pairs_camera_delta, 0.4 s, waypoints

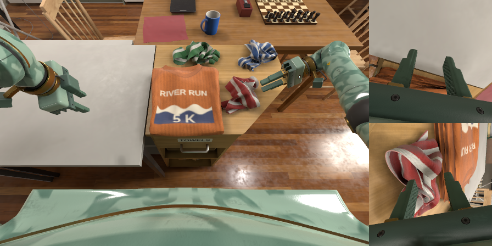R 312 -146 582, -84 36 40, -51 -30 -80, 41. L -304 -63 445, 0 20 98, -32 -93 19, 40. Base. Head 0 63. Camera 1303, 0 -45 -89

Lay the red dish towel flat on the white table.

R: position x=-16 y=+8 z=+21 | L: position x=+0 y=+0 z=+0 | base forward=+0 left=+0 turn_left=+0.0
